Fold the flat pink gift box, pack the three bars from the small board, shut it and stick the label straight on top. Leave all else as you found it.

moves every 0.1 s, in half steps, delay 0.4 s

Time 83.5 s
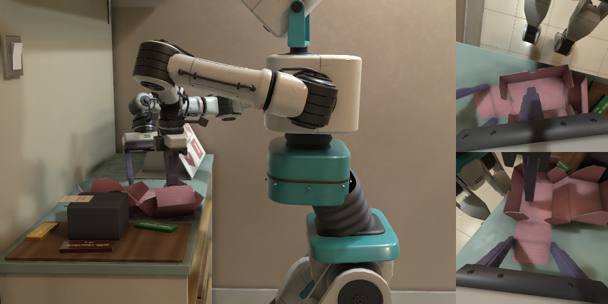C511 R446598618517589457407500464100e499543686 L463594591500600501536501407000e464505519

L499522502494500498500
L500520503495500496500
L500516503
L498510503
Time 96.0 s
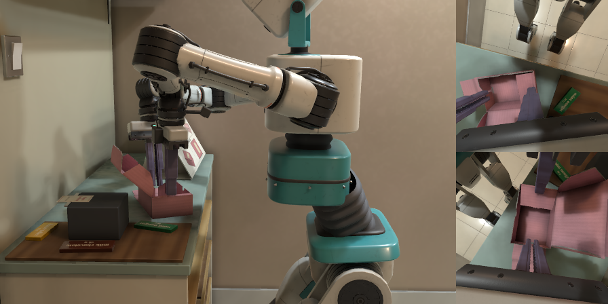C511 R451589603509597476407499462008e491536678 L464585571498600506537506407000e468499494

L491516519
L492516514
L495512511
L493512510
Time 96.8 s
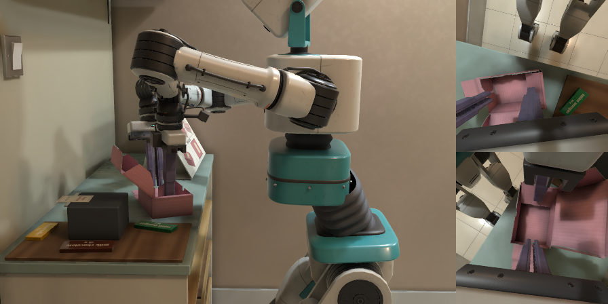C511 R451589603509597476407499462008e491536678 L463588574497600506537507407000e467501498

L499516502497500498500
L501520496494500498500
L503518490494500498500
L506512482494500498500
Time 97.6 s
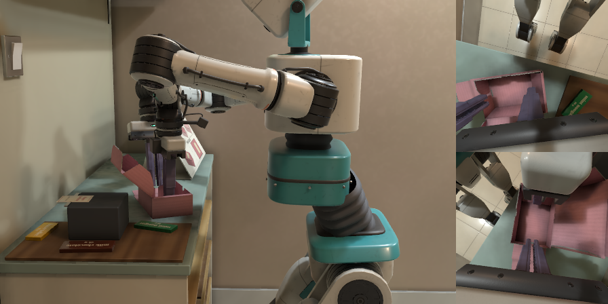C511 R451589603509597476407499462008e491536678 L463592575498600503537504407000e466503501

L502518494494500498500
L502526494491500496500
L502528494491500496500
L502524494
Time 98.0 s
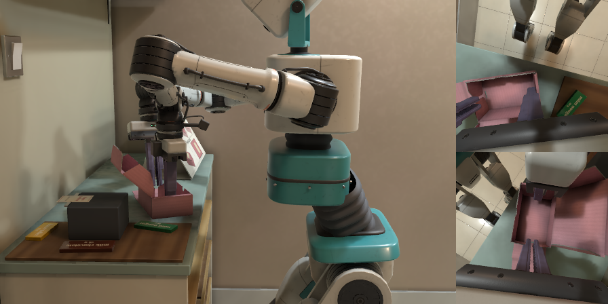C511 R451589603509597476407499462008e491536678 L464594571499600501537501407000e466503499

L501522496
L501522496
L501522496
hold
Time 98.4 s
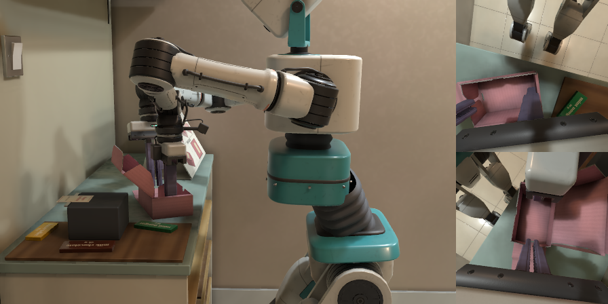C511 R451589603508597476407499462008e491536678 L464597571501600497538497407000e465504502

hold
R504520498 L498502499
R505526496 L498494499502500501500
R506528495 L498486499
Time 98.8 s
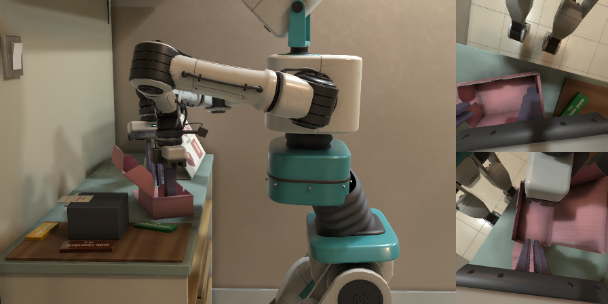C511 R451589603508597476407498462009e491536678 L464599571502600496537496407000e465506503

R507532493 L498482499504500501500e505484489
L500488497
R508532496 L502496494
L501500491
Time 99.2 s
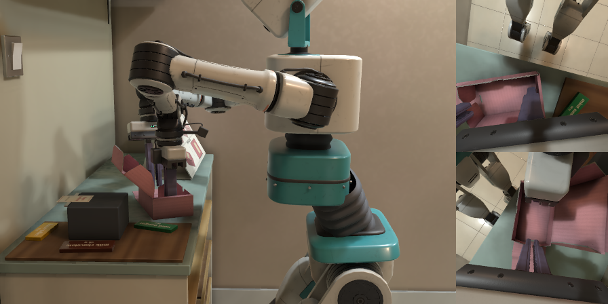C511 R451589603508597476407498462008e491536678 L464598571501600496537496407000e465505502

L503502490
L503502490
L501504491
L500508493
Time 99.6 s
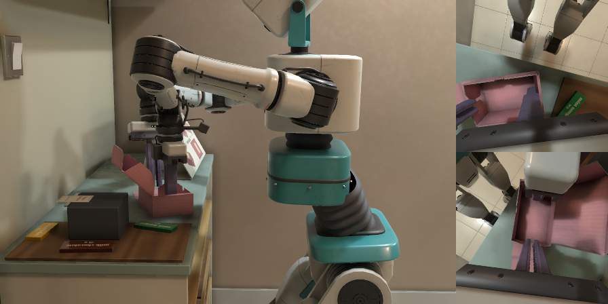C511 R451589603507597475407497463008e491536678 L464596570500600498537498407000e466503500

L502512494
L501514496
L501514496497500498500
L500518497
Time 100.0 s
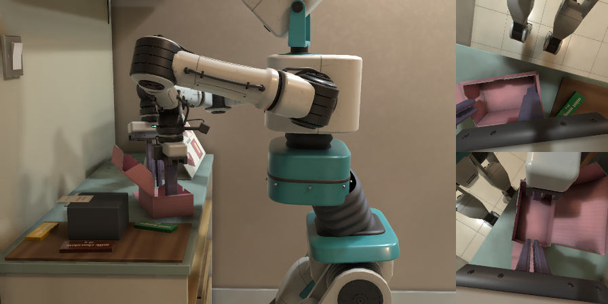C511 R451589602507597475407497462008e491536678 L465596570500600499537499407000e466503499

L500520497497500498500
hold
hold
hold
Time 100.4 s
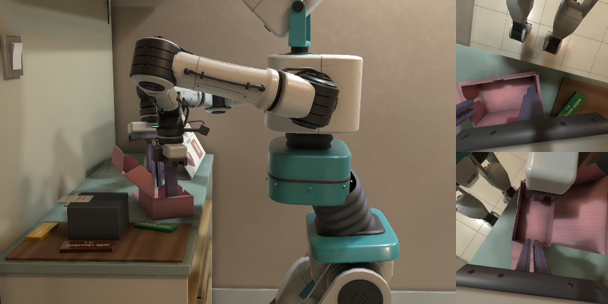C511 R451589602507597475408497462008e490536678 L465597569501600498537498407000e466504500

hold
R507528500 L500500500502500501500
R508526499 L500492500503500502500
R508524496 L500484500508500503500
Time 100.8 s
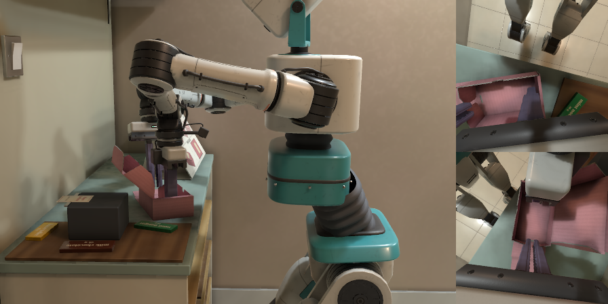C511 R451589602507597475408497462008e490536678 L465599569501600497537496407000e465505501

R509522494 L500480500512500504500
L501486498512500504500
R507524497 L501494496508500503500
L502500494504500501500
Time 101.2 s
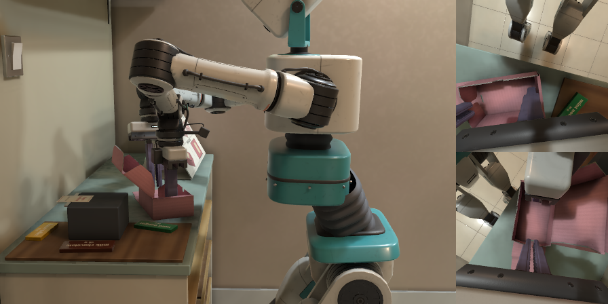C511 R451589602507597475407497462008e490536678 L465598570500600498537498407000e465504500

hold
L501508496
L501512496
L501514496
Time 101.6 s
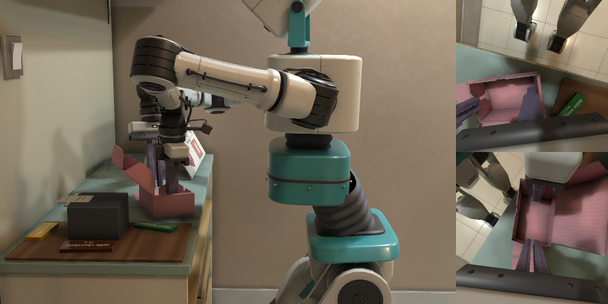C511 R451589601508597475407498462008e490536677 L465595570498600505537506407000e467503495

L500514497
L498512499
L500510497
L500508497
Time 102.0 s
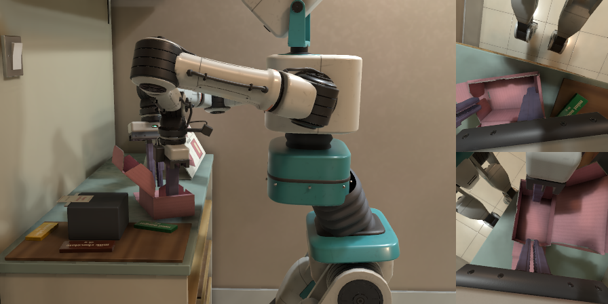C511 R451589601508597475407498462009e490536677 L465596569497600507537507408000e467504494

hold
hold
L500498500496500499500
L499488502492500497500
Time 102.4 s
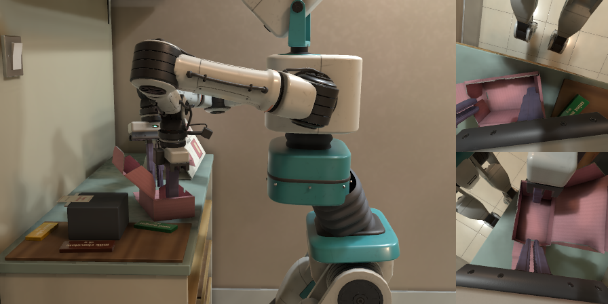C511 R452589600508597475408498462009e490536677 L465598569497600507537507408000e467505494

L499482502491500496500
L501482498492500497500
L502488494
L503498490498500499500
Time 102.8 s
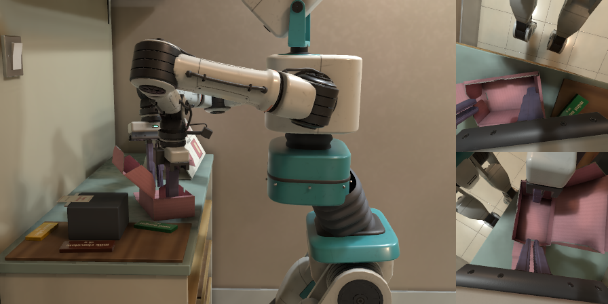C511 R451589601508597475408498462009e490536677 L465598569497600505537506407000e466505495

L502504487497500498500
L503506485
L504510488
L503512490
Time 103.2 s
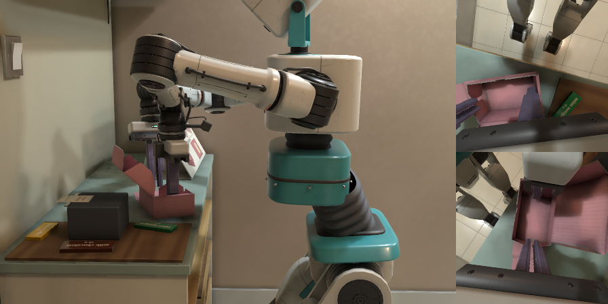C511 R451589601508597475407498462009e490536677 L466594568500600500538500407000e466503497

L503512492
L503514492497500498500
L503516492
L504522491
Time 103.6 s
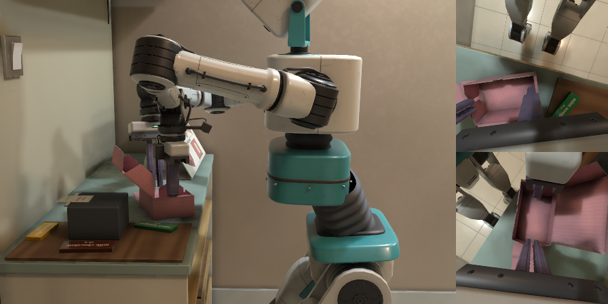C511 R451589601508597475407498462009e490536677 L466595567500600500537500407000e467503496

L504522491e499502502
L504522491497500498500
hold
hold
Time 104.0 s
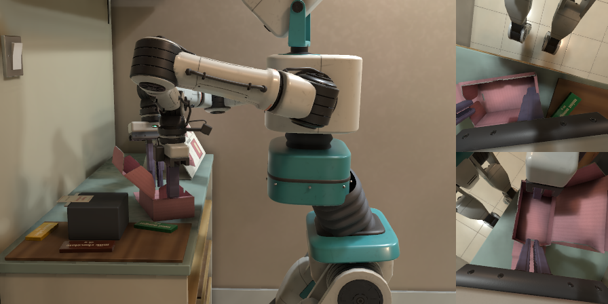C511 R451589601508597475408497462009e490536677 L466596567500600499537500407000e466504496

L504522491
L503526492
L503530492
L503532492
hold
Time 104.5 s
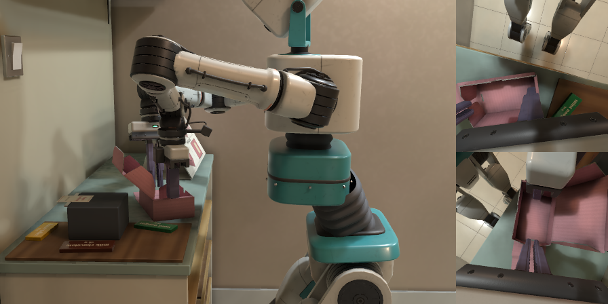C511 R451589601507597475408497462009e490536677 L466597567500600499537499407000e466503497

L503532492
hold
hold
R505516504
R505508504
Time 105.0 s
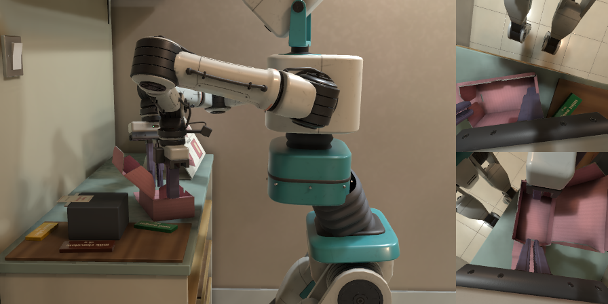C511 R451589601507597475408497462009e490536677 L466597567500600499537499407000e466504497

R505500504
R504494501
R501494498
hold
hold
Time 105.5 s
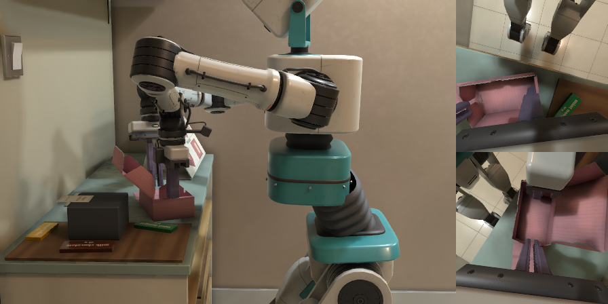C511 R452588601508597476407498462009e490536677 L466597567500600499537499407000e466504497

hold
R495496511504502501517 L502522494
R489492522510502503500 L502516494
R486500529515502506500 L501514496
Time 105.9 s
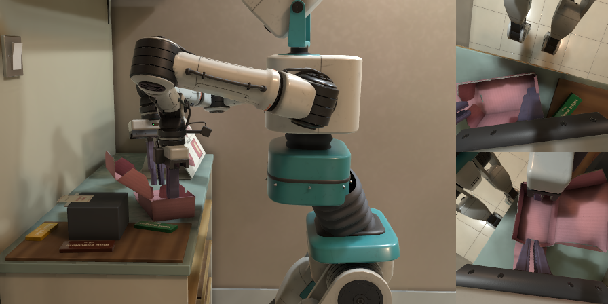C511 R452587601509597476407499462009e490535677 L466597567500600499537499407000e466504497

R487514528517500507500
R492530521518500506500
R496540509515500506500
R503530490509500504500
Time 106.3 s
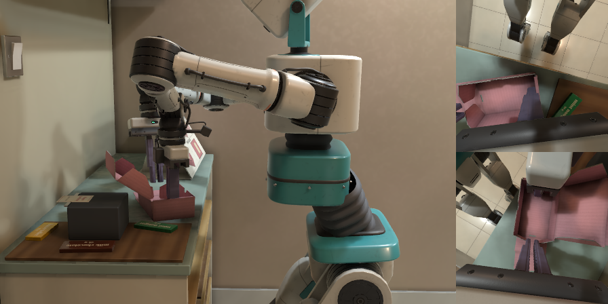C511 R451586604507598481407500463009e489534677 L466597567501600499537498407000e466504497

R510514473
R511504464
R512502467
R509502477
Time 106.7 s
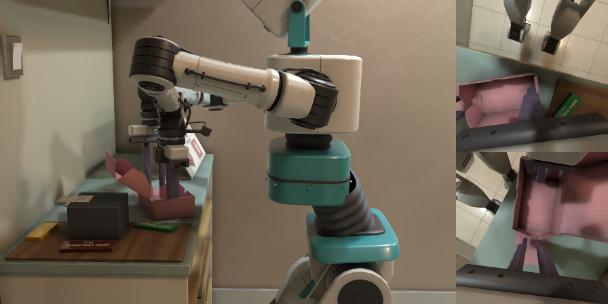C511 R450593608503600493407500463026e488534676 L466597567500600499537498407000e466503497

R502500494 L501514496
R491498516 L501506498
R484494535500498500474 L499494502
R487488535500484500500 L497476508502500501500
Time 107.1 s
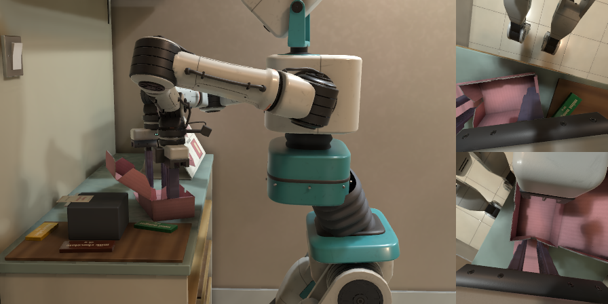C511 R452593601502600493407500463026e486535672 L466597567500600498537498407000e466503497

R494486525502470501500 L495458514506500502500
R499486519502464501500 L506442512517500507500
R499488519502462501500 L517434507529500511500
R497486518503462502500 L525452493535500513500
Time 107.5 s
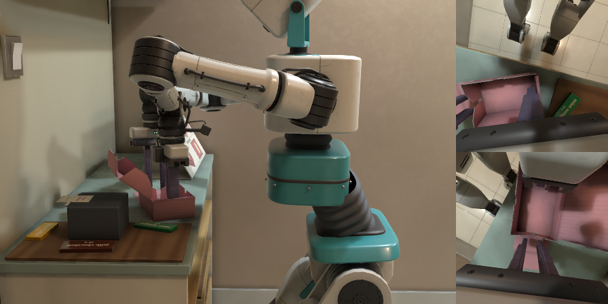C511 R450592605502600493408500461023e487534673 L466596567501600498537498407000e466503497

R495486516503462502500 L529480481535500513500e544506401
R497488518502464501500 L521502485533500512500
R498488520502464501500 L508514496531500512500
R498488520502462501500 L503520500520500507500
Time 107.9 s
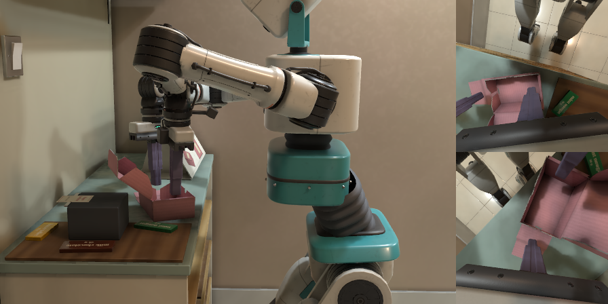C511 R450589610503600495422499437000e488532676 L468583569494599514537515408000e470499489

R496488519502462501500 L503522500
R495490521502464501500 L500522500
R496492522503464500500 L500522500
R496494522503464500500 L501524498
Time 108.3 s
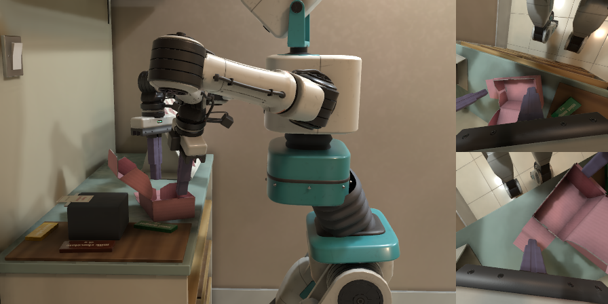C511 R449586614503600497443499418000e489530677 L471584566485592537534540415000e479503470

R495494524502464501500
R495494524502462501500 L501524498
R494496523503462502500
R494498523503462502500
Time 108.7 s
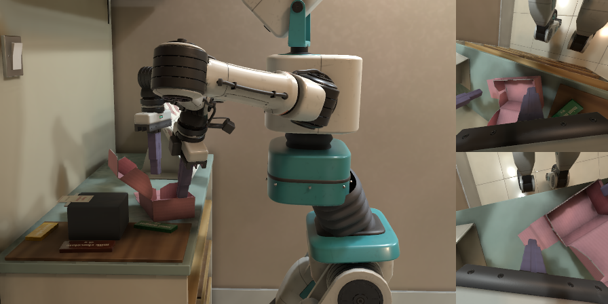C511 R449583618503600500468500405000e490528679 L471585567484591539534542416000e479506467

R495498524502464501500
R495500524502464501500
R494502523502462501500
R495504521502462501500
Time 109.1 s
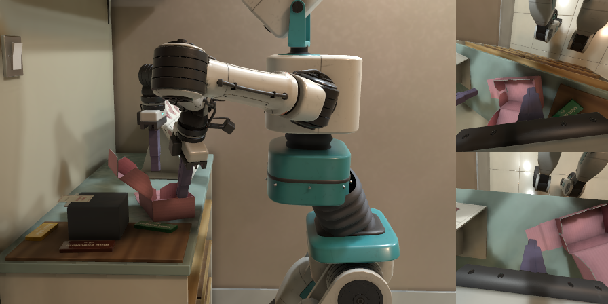C511 R448582622501600501492501400000e491527681 L471585567484591539534542416000e480506467

R495514521502466501500
R496548519500478500500
R497576515
R499558509
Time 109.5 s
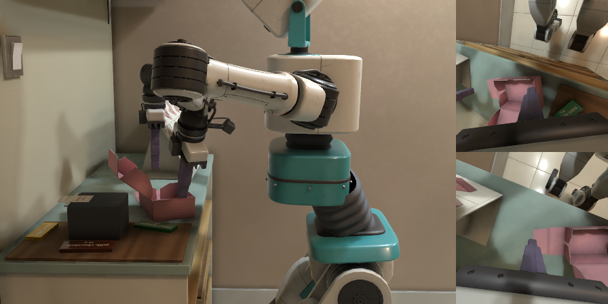C511 R447582628499600503524503403000e494526684 L471585567484591539534542416000e480506467

hold
R497502500502500501500
hold
hold
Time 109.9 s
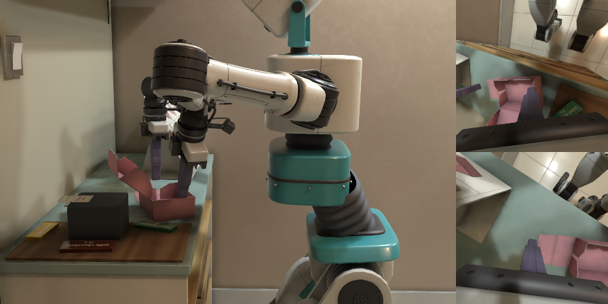C511 R447591631499600503537503407000e496530686 L471585567484591539534542416000e480506467

hold
R498516496
R496530495500498500500
R498532496
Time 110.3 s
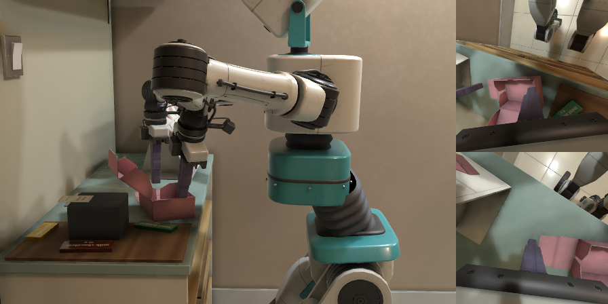C511 R446594632498600503537504407000e496531686 L471585567484591539534542416000e480506467

R498522499
R498512499
R500506497
R501506491
